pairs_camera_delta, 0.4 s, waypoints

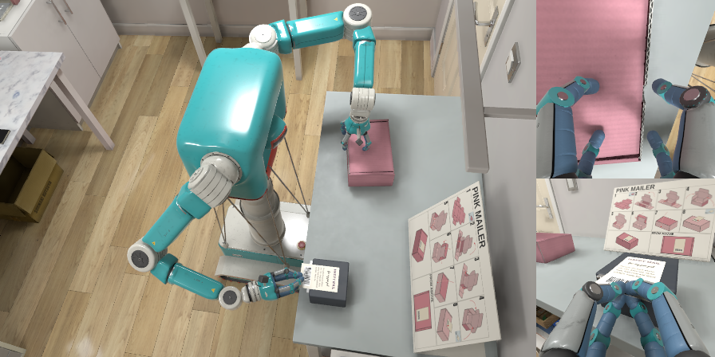R 95 300 1317, 96 -27 8, 24 94 24, 1, tips 0 -8 123, 8 0 122, 0 6 124, -7 0 123. L 302 -135 1535, 5 52 85, -75 58 -31, 79, tips 0 47 123, 46 0 123, 0 -46 124, -47 0 123. Base. Camera 2160, -12 -52 -85

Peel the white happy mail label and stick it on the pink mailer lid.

R: position x=-2 y=-11 z=-18 rotation rx=+0.4 ry=-0.9 rz=+0.5 grip=-1 thumb thumb_x=+0 thumb_y=+9 thumb_z=-6 index index_x=-13 index_y=+1 index_z=-8 middle middle_x=+0 middle_y=-18 middle_z=-11 ring ring_x=+16 ring_y=+0 ring_z=-11 | L: position x=+0 y=+2 z=+5 rotation rx=-0.3 ry=-0.6 rz=+0.4 grip=+3 thumb thumb_x=+0 thumb_y=+0 thumb_z=-1 index index_x=+0 index_y=+0 index_z=+0 middle middle_x=+0 middle_y=-2 middle_z=+1 ring ring_x=+0 ring_y=+0 ring_z=+0 | base forward=+0 left=+0 turn_left=+0.0
